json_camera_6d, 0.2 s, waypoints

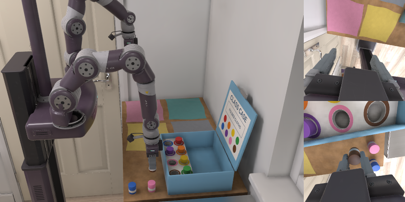R 1 272 1384, 2 87 49, 9 49 -87, 32. L -118 -219 1680, 1 87 49, 9 49 -87, 94. Base. Camera 1009, -1 -87 -49
{"right": {"position": [0.001, 0.272, 1.384], "rotation": [0.995, -0.061, 0.073, 0.093, 0.488, -0.868], "gripper": 0.032}, "left": {"position": [-0.118, -0.219, 1.680], "rotation": [0.996, -0.049, 0.072, 0.087, 0.488, -0.869], "gripper": 0.094}, "base": [0.000, 0.000, 0.000]}

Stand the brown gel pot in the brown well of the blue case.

{"right": {"position": [0.000, 0.233, 1.362], "rotation": [0.996, -0.051, 0.071, 0.087, 0.488, -0.869], "gripper": 0.023}, "left": {"position": [-0.118, -0.219, 1.680], "rotation": [0.996, -0.051, 0.071, 0.087, 0.488, -0.869], "gripper": 0.094}, "base": [0.000, 0.001, 0.000]}
